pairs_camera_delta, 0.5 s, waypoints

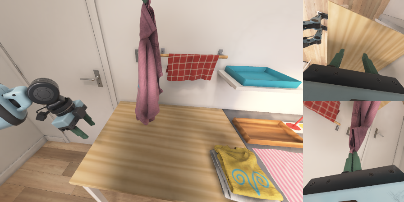R -14 -273 278, -20 -9 98, -75 65 -9, 2. L -271 121 463, 28 74 62, 0 -64 77, 56. Base. Head 8 35. Camera 565, 0 -82 -57

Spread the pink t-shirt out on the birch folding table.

R: position x=+5 y=-7 z=-11 rotation rx=+2.8 ry=-7.0 rz=-5.0 grip=-2 | L: position x=+9 y=-3 z=+17 rotation rx=-1.6 ry=+5.8 rz=-4.9 grip=+3 | base forward=+0 left=+0 turn_left=+0.0
